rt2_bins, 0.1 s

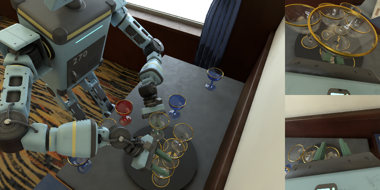R 687 -252 226, 80 22 -56, 27 -96 0, 44. L 555 -66 92, 63 -56 -53, -66 -75 1, 12. Base. Camera 772 -543 920, -36 57 -74, 84 54 0

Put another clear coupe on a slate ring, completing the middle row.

0 128 128 128 128 128 128 154 134 124 120 128 128 128 237 128 128 128
